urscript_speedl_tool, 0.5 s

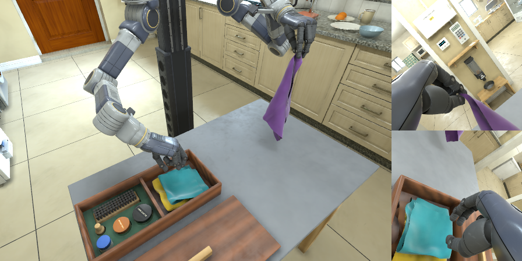R -89 524 448, 12 98 -14, 98 -9 20, 24, tips 15 27 124, 24 66 125, 6 66 125, -10 40 66, -22 39 60. L 317 267 673, 18 85 -50, -28 53 80, 0, tips 16 -44 125, 25 -52 126, 5 -47 125, -10 -43 56, -22 -42 51. Base. Camera 654, -2 65 76, 100 3 0

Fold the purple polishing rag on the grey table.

speedl(in_tool([0.034, 0.121, -0.010, 0.02, 0.39, 0.43]), a=5) # right
rq_move(182) # right
set_thumb([0.000, -0.003, -0.001]) # right
set_index([0.000, 0.002, 0.000]) # right
set_middle([0.000, 0.003, 0.000]) # right
set_ring([0.000, 0.000, 0.000]) # right
set_little([0.000, 0.000, 0.000]) # right
speedl(in_tool([-0.005, 0.003, -0.001, 0.00, 0.22, 0.36]), a=5) # left
rq_move(255) # left
set_thumb([0.000, 0.000, 0.000]) # left
set_index([0.000, 0.000, 0.000]) # left
set_middle([0.000, 0.000, 0.000]) # left
set_ring([0.000, 0.000, 0.000]) # left
set_little([0.000, 0.000, 0.000]) # left
set_base([0.000, 0.000, 0.000])
